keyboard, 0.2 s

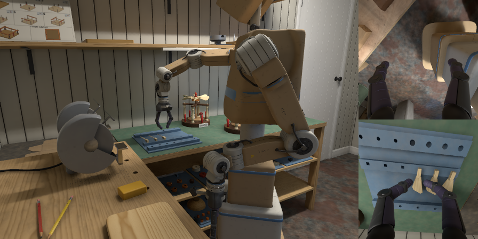R -94 380 1364, 0 100 0, -86 0 -50, 23, tips 0 -20 146, 0 19 146. L 114 558 710, 0 100 0, 22 0 98, 126, tips 0 75 146, 0 -74 147. Base. Camera 1263, 0 24 97, 100 1 0

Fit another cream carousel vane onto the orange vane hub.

R> a3 f20 w4 e2 x1
